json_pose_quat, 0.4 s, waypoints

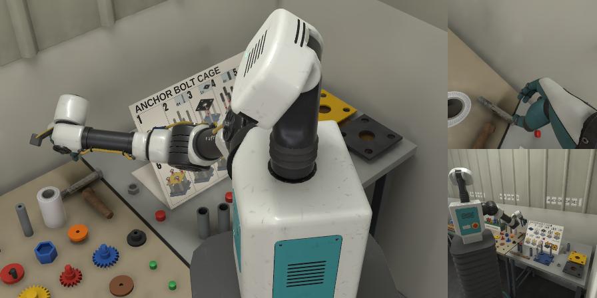R 437 -656 136, -14 -6 -99, 60 -80 -3, 34, tips 15 22 125, 24 71 125, 7 72 125, -10 40 66, -21 39 60. Base. Camera 147 637 1237, -7 -75 -66, -99 11 -2
{"arm": {"position": [0.437, -0.656, 0.136], "rotation": [0.008, 0.946, 0.315, -0.074], "gripper": 0.034, "thumb": [0.015, 0.022, 0.125], "index": [0.024, 0.071, 0.125], "middle": [0.007, 0.072, 0.125], "ring": [-0.010, 0.040, 0.066], "little": [-0.021, 0.039, 0.060]}, "base": [0.000, 0.000, 0.000]}

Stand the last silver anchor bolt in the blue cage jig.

{"arm": {"position": [0.436, -0.655, 0.050], "thumb": [0.015, 0.023, 0.125], "little": [-0.022, 0.039, 0.060]}}
